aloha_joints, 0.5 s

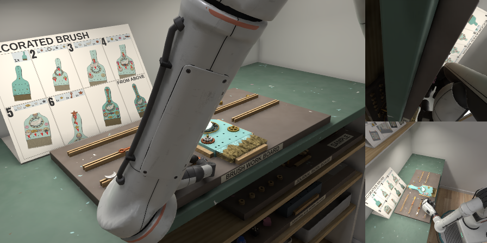R joints -7 17 138 -121 91 50, 446 -233 842, -35 -89 -28, 92 -38 6, 0, tips 24 50 155, 26 79 158, 9 62 106, -14 57 94, -30 56 85. Torso joints 369. Base. Camera 183 320 1205, 44 -80 -41, -89 -46 -4
[-0.118, 0.296, 2.406, -2.107, 1.580, 0.875, 0.00, 0.024, 0.050, 0.155, 0.026, 0.079, 0.158, 0.009, 0.062, 0.106, -0.014, 0.057, 0.094, -0.030, 0.056, 0.085, 0.369, 0.000, 0.000, 0.000]

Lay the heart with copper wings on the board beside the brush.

[-0.110, 0.247, 2.411, -2.070, 1.535, 0.877, 0.09, 0.024, 0.041, 0.155, 0.024, 0.095, 0.156, 0.009, 0.062, 0.106, -0.014, 0.057, 0.094, -0.030, 0.056, 0.085, 0.369, 0.000, 0.000, 0.000]
